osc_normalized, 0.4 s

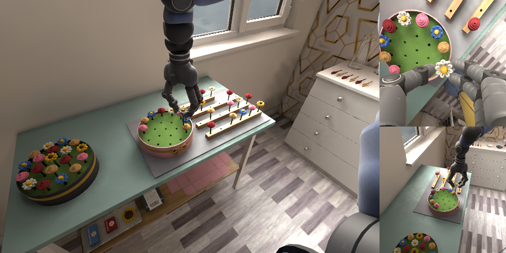R 632 -155 209, 1 -1 -100, -68 -73 0, 26, tips 0 -25 176, 15 25 178, -15 23 178. Base. Camera 135 -30 595, 70 -22 -68, -30 -96 0

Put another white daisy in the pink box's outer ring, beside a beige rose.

[-0.060, 0.074, -0.085, 0.005, -0.004, -0.001, 0.85, 0.000, -0.012, 0.006, 0.000, 0.006, 0.006, 0.000, 0.000, 0.000, 0.000, 0.000, 0.000]
